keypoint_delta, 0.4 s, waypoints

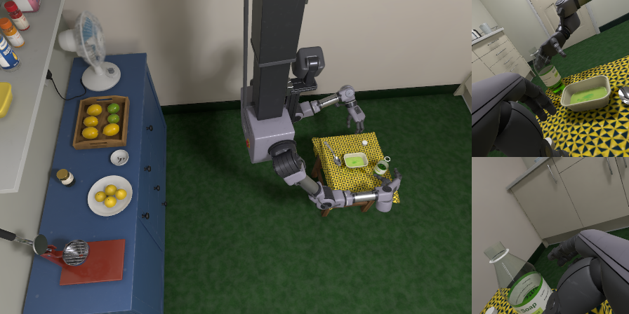R 793 1732 896, -15 42 90, 98 -5 18, 96, tips 14 -12 123, 26 102 125, 5 104 125, -16 105 122, -40 102 103. L 659 1721 1182, 5 97 -26, -54 24 80, 50, tips 15 -14 125, 23 -79 126, 5 -79 125, -11 -40 66, -27 -38 59. Base. Camera 2291, -1 87 50, 100 1 0

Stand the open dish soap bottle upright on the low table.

R503467455500500499500500500t500500501i500501500m500500500r500500500l500500500 L500500500503499497498501504t500499500i500501500m500500500r500500499l500500500 B500500500
